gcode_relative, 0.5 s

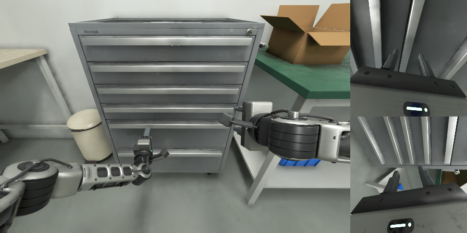R 497 -191 370, 89 0 -46, 46 0 89, 51. L 654 120 173, 100 0 0, 0 1 -100, 51. Base. Head 0 35. Camera 128 0 638, 82 0 -57, 0 -100 0

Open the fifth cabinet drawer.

T2 G91 G1 X44.0 Y0.7 Z0.2
